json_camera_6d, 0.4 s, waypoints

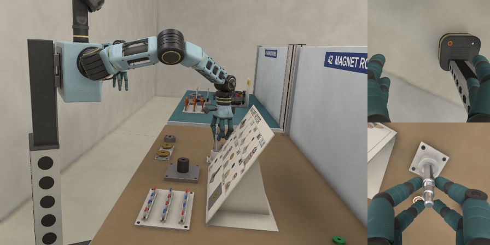R 155 56 1327, -5 97 23, -39 -23 89, 13, tips 19 -14 132, 19 15 132, -19 12 131, -19 -12 131. L -355 -200 1789, -5 97 23, 43 23 -87, 112, tips 19 66 131, 19 -66 131, -19 -66 131, -19 66 131. Base. Camera 1314, 5 -97 -23
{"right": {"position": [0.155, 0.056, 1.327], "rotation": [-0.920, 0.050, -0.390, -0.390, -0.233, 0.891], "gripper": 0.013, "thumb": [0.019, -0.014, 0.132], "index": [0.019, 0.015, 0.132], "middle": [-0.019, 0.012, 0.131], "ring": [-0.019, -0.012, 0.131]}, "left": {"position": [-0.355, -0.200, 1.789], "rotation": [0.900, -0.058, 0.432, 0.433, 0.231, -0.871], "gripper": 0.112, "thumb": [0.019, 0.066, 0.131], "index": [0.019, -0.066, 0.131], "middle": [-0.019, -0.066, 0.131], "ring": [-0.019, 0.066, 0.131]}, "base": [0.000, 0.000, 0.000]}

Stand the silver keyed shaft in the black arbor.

{"right": {"position": [0.156, 0.044, 1.325], "rotation": [-0.920, 0.049, -0.389, -0.390, -0.233, 0.891], "gripper": 0.000, "thumb": [0.019, 0.001, 0.123], "index": [0.019, -0.010, 0.119], "middle": [-0.019, -0.009, 0.120], "ring": [-0.019, 0.009, 0.120]}, "left": {"position": [-0.355, -0.200, 1.789], "rotation": [0.900, -0.058, 0.432, 0.433, 0.232, -0.871], "gripper": 0.112, "thumb": [0.019, 0.066, 0.131], "index": [0.019, -0.066, 0.131], "middle": [-0.019, -0.066, 0.131], "ring": [-0.019, 0.066, 0.131]}, "base": [0.000, 0.000, 0.000]}
